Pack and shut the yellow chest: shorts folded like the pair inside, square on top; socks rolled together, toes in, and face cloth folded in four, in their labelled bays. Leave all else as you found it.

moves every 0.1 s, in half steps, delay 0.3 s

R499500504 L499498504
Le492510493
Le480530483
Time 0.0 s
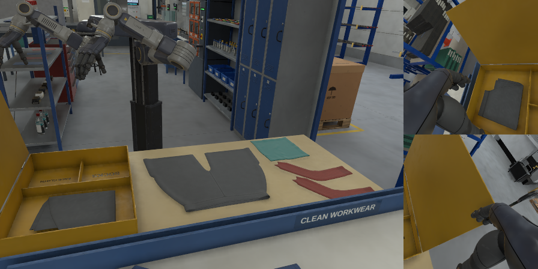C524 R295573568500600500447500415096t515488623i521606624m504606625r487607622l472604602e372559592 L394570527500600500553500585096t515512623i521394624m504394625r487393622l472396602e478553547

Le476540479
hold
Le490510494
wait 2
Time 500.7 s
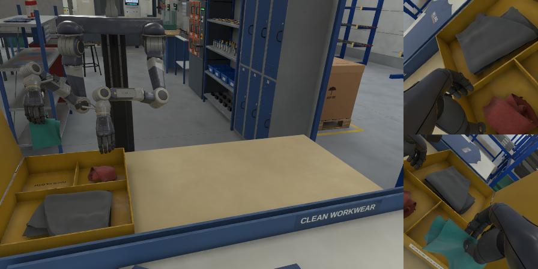C524 R319635560503600495542495409006t514539623i521560625m504561625r487556622l472557609e335637630 L390659551497599513473487595060t515491624i521416625m504416626r488415622l473414609e445621618

R506520487 L539480516489520498500e538514541
R506520487500504500500 L542480515487522499500e539514547
R506522487 L542480515486524501500e534518556
R506526487500504500500 L542480515484524500500e528520562
R505528488499504502500 L542482515484526500500
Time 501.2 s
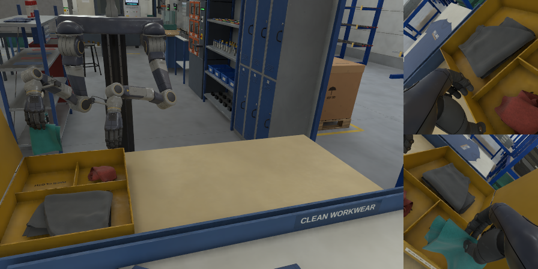C524 R321640555502600495539495408006t514539623i521560625m504561625r487556622l472557609e336637633 L400654554498600502491497600060t515491624i521416625m504416626r488415622l473414609e455625629

R504528493499504502500 L542486515484526500500
R503528497 L541490514484526500500
R500530500498504499500 L539494513484528500500
R500532503 L538496512486530501500
R500530503 L537498509486530504500e522496548
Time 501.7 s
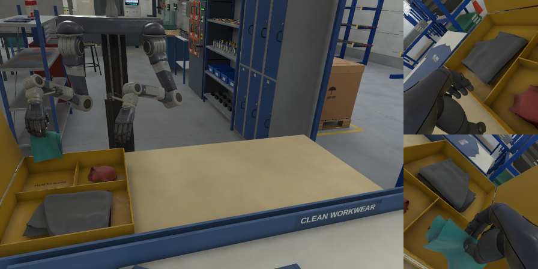C524 R322648552502600495536495407006t514539623i521560625m504561625r487556622l472557609e336637638 L411650557497599488515513598060t515491624i521416625m504416626r488415622l473414609e460631648

R500530503499502502500 L537500506488528505500
R502530501 L537502506489528506500
R500532503500502500500 L533500505489528506500
R497530503500502500500 L531500503490526505500
R498528506 L527500502492526506500
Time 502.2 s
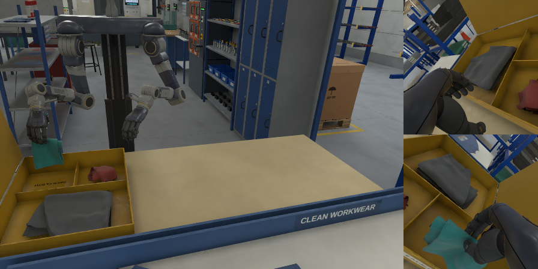C524 R322657552502600495534495406006t514539623i521560625m504561625r487556622l472557609e336636644 L421649558488597477541526588060t515491624i521416625m504416626r488415622l473414609e467629661

R499526504500502500500 L523500501492524506500
R499526504 L520500499490522505500
R498524506 L517500499490522505500
R498522506 L517498499493520505500
R498518506500502500500 L511498499495516503500
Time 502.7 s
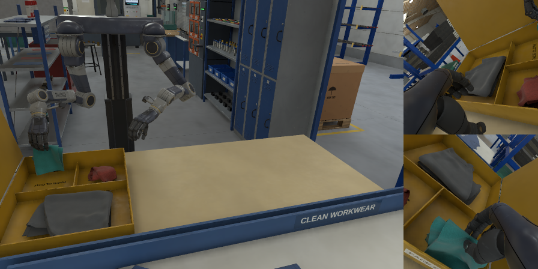C524 R322665553502600495533495406006t514539623i521560625m504561625r487556622l472557609e336636648 L428649558477593473558536573060t515491624i521416625m504416626r488415622l473414609e478623662

R499510504 L506498500496510502500
hold
hold
hold
hold
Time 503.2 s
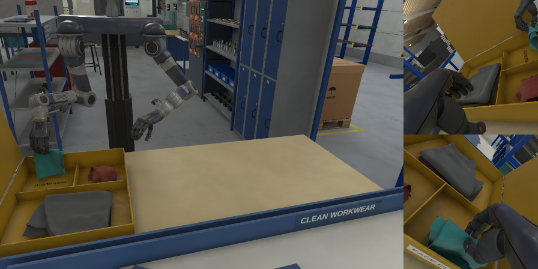C524 R322669554502600495532495405006t514539623i521560625m504561625r487556622l472557609e336635650 L431649557471592472566540564060t515491624i521416625m504416626r488415622l473414609e480621661

hold
L496498502
hold
hold
hold
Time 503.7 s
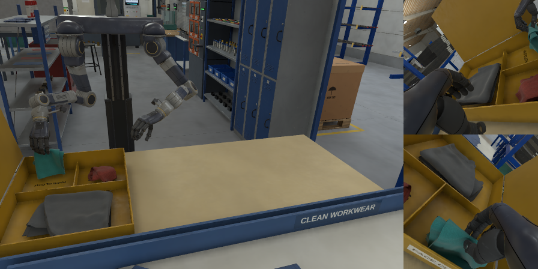C524 R322669554502600495532495405006t514539623i521560625m504561625r487556622l472557609e336635650 L430649557471592472565540564060t515491624i521416625m504416626r488415622l473414609e480621661

R500500500
R501500496
R502502489
R503502484
R504502483
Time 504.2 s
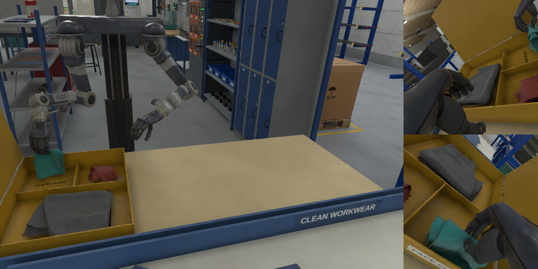C524 R322670553502600495532495405006t514539623i521560625m504561625r487556622l472557609e336635650 L430649557471592472565540564060t515491624i521416625m504416626r488415622l473414609e480621661

R506504481
R506506481
R507506480
R507508480502500501500
R506508478
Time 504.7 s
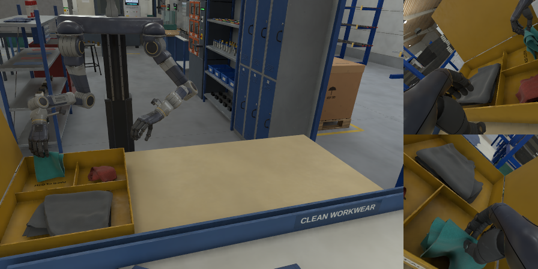C524 R323671548502600495532495405006t514539623i521560625m504561625r487556622l472557609e336636645 L430649557471592472565540564060t515491624i521416625m504416626r488415622l473414609e480621661

R506510478
R504510480500500500500
R506510481
R507512482
R506514484502500501500
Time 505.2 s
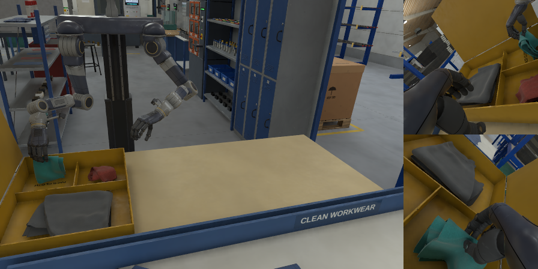C524 R325674541501600496532496405006t514539623i521560625m504561625r487556622l472557609e335637639 L430649557471592472565540564060t515491624i521416625m504416626r488415622l473414609e480621661

R505514485
R503512487
R504510490i499491497
R502510491500500500500
hold
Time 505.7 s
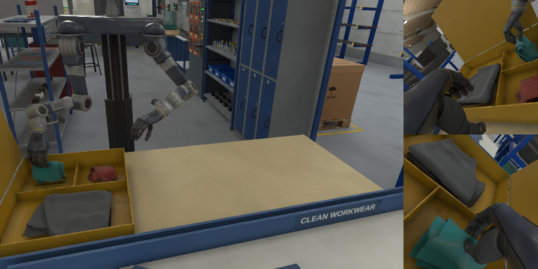C524 R327678537500600497532497405006t514539623i521560625m504561625r487556622l472557609e335637635 L430649557471592472565540564060t515491624i521416625m504416626r488415622l473414609e480621661

R500500500
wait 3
R499500502
R500504497
R501506493503500500500
R502506494
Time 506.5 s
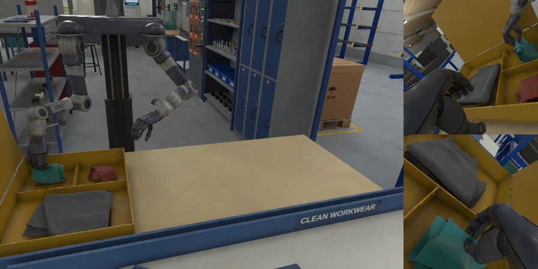C524 R327679535500600498533498405006t513539623i521560625m504561625r487556622l472557609e335637634 L430649557471592472565540564060t515491624i521416625m504416626r488415622l473414609e480621661

R502506494
R502506494502500501500
R502508494
R502508494
R500506494
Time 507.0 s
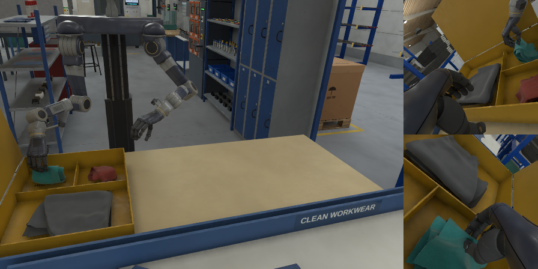C524 R328681533500600499533499406006t513539623i521560625m504561625r487556622l472557609e335637631 L430649557471592472565540564060t515491624i521416625m504416626r488415622l473414609e480621661

R500506494502502501500
R502506494
R502506494503500500500
R501508496
R501508496
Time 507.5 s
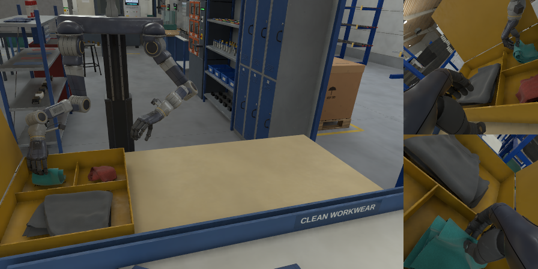C524 R328683531499600501532501405006t513539623i521560625m504561625r487556622l472557609e335637629 L430649557471592472565540564060t515491624i521416625m504416626r488415622l473414609e480621661

R502508494502500501500
R502508494
R502506494
R501508496
R501508496502500501500
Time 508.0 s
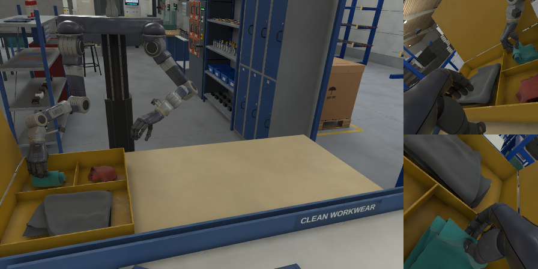C524 R329686529499600503532503405006t513539623i521560625m504561625r487556622l472557609e335637627 L430649557471592472565540564060t515491624i521416625m504416626r488415622l473414609e480621661

R501508496
R501508496
R501508496501500498500
R501508496
R501508496502500501500
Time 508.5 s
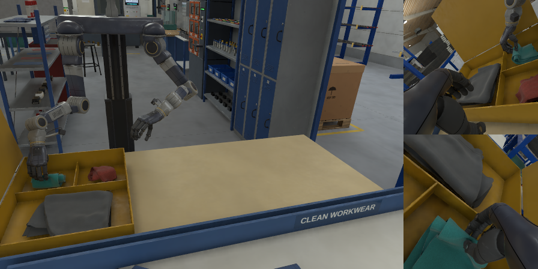C524 R329688528499600504532504405006t513539623i521559625m504561625r487556622l472557609e335637625 L430649557471592472565540564060t515491624i521416625m504416626r488415622l473414609e480621661

R501508496
R503508497
R503508497
R501508496502500501500
R501510496
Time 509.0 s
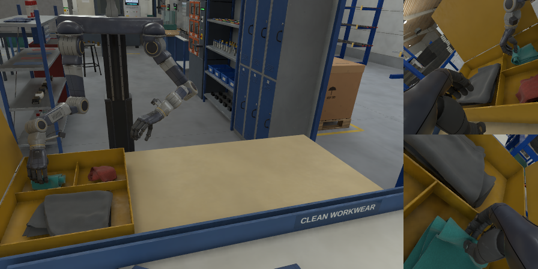C524 R330691526498600505532505406006t514539623i521559625m504561625r487556622l472557609e335636623 L430649557471592472565540564060t515491624i521416625m504416626r488415622l473414609e480621661

R500510497
R500510497
R500508497501500498500
R501508498t503514495m500495499
R501508498502500501500
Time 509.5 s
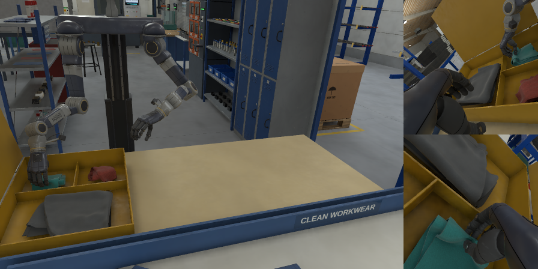C524 R330694525498600506533506406006t514539623i521559625m504561625r487556622l472557609e335636621 L430649557471592472565540564060t515491624i521416625m504416626r488415622l473414609e480621661

R501508496
R500508497i500491497m501495498r500498499l500499500
R500504500
hold
Rm500495498
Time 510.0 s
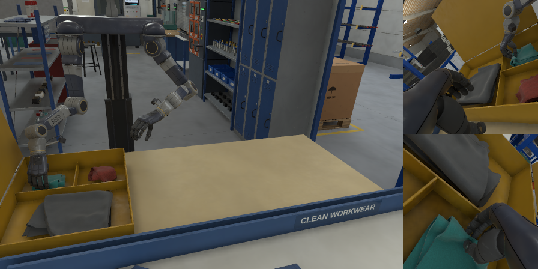C524 R331696523498600507533507406006t514539623i521559625m504560625r487556622l472557609e335636619 L430649557471592472565540564060t515491624i521416625m504416626r488415622l473414609e480621661

hold
Rt503513495r501500500l500501500
R499500504497502497500t502505498i499497499m500499499r500504500l500505500
R499500504493502496500t501493501i500504500m500504500r500509500l500508500
R499500504490500496500t501488501i500508500m500506500r500511500l500508500
R497498503490500496500t501488501i500507500m500506500l500509500
R497498503491502498500t501490501
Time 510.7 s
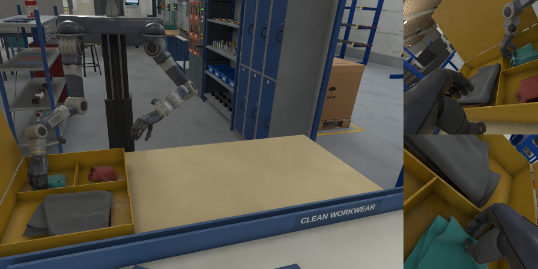C524 R331696523499600505532505405008t514538623i521560625m504561625r487558622l472560609e335636620 L430649557471592472565540564060t515491624i521416625m504416626r488415622l473414609e480621661

R499500504494500498500t501493501i500501500m500501500
R500500503496500499500t500495501
hold
hold
R500488500t500502500i500499500r500495500l500495500
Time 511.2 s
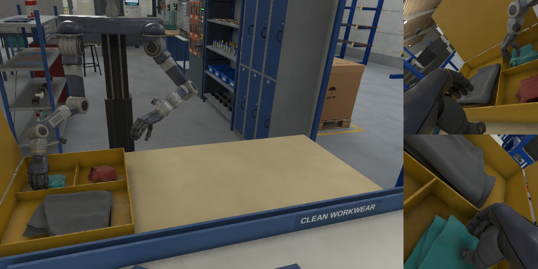C524 R331696523501600498532497405028t515525624i521568625m504568625r487567622l472570609e335636623 L430649557471592472565540564060t515491624i521416625m504416626r488415622l473414609e480621661

R501476498498498499500t500509498i500497499m500499499
R501470498497498497500t501514497i500494499m500497499
R500468500497500497500
R500464500496500499500t499494501i500503501m500501501r500505500l501505500
R499462502
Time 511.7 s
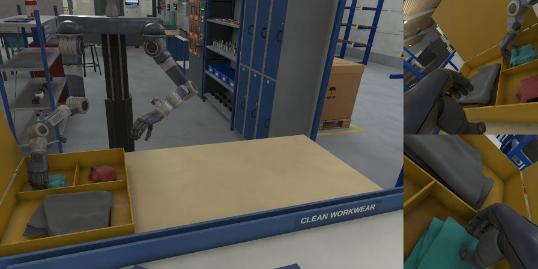C524 R331693523501600496532496405022t515529624i521566625m504567624r487563622l472566609e335636624 L430649557471592472565540564060t515491624i521416625m504416626r488415622l473414609e480621661

R499462504500498500500
R500460506503498500500t500497501l500501500
R499460510503498500500
R498460514503498503500
R498462517504498501500
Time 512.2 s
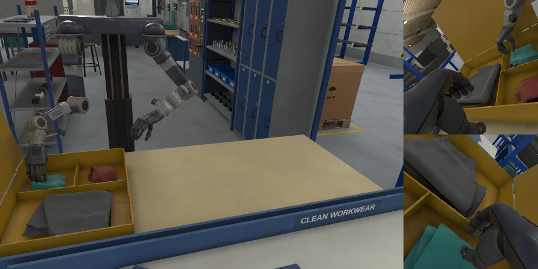C524 R331683523502600495533494406025t515527624i521567625m504567625r487568622l473570609e335637624 L430649557471592472565540564060t515491624i521416625m504416626r488415622l473414609e480621661

R500462518
R497462521502498501500
R496466523503498503500
R497470524
R497472524503500500500
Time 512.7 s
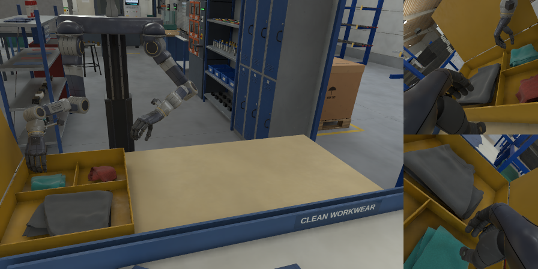C524 R331673527501600497535497406026t515526624i521567625m504567625r487568622l473570609e335637626 L430649557471592472565540564060t515491624i521416625m504416626r488415622l473414609e480621661

R496474523503498500500
R496478520503498500500
R498488514
hold
hold
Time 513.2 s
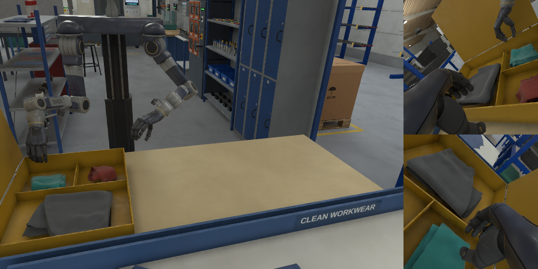C524 R330665533500600500536499407026t515526624i521567625m504567625r487568622l473570609e335637628 L430649557471592472565540564060t515491624i521416625m504416626r488415622l473414609e480621661

hold
R494484513497500500500t500492500i500508500m500508500r500508500l500508500 L502498507500498500500
R490470526494500498500t500484500i500516500m500517500r500515500l500516500 L504498511
R488464532491500495500t500485500i500515500r500515500 L504496514500496500500e504498511
R487462534490498496500 L505496515
